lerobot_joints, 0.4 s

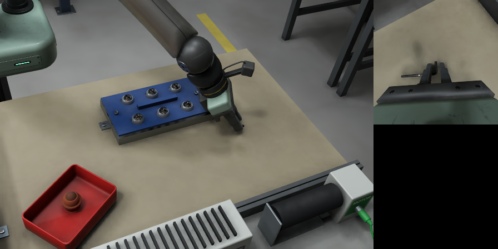R joints -41 52 1 74 29 26 133, 565 534 16, 22 49 -84, 91 -41 0, 20. Torso joints 482. Camera 1154 51 751, -60 36 -71, 42 90 9
{"j1.pos": -41.3, "j2.pos": 52.3, "j3.pos": 0.7, "j4.pos": 73.8, "j5.pos": 28.8, "j6.pos": 26.4, "j7.pos": 133.1, "grip.pos": 18, "t1.pos": 481.7}

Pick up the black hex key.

{"j1.pos": -41.2, "j2.pos": 52.3, "j3.pos": 0.7, "j4.pos": 73.8, "j5.pos": 28.9, "j6.pos": 26.4, "j7.pos": 133.0, "grip.pos": 3, "t1.pos": 481.7}
